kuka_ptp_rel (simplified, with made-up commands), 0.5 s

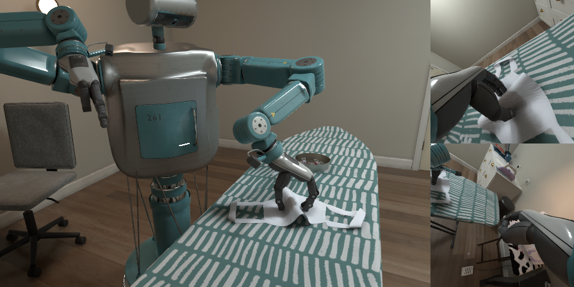R joints 146 61 -104 139 -94 76 -110, 431 -196 253, 0 0 -100, 98 17 0, 0, tips 33 78 95, 29 110 121, 5 41 64. L joints 103 32 -110 99 60 -98 140, 553 242 15, 1 1 -100, -36 -93 -1, 41, tips 14 -14 124, 21 -70 125, 4 -70 125. Torso joints 185. Camera 1093 -120 378, -91 28 -30, 30 95 -4

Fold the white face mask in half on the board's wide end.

L: GRIP(24.9)
L: SET_thumb({thumb_x 0.1, thumb_y -4.0, thumb_z 0.1})
L: SET_index({index_x 0.0, index_y 5.1, index_z 0.7})
L: SET_middle({middle_x 0.0, middle_y 7.3, middle_z 0.1})
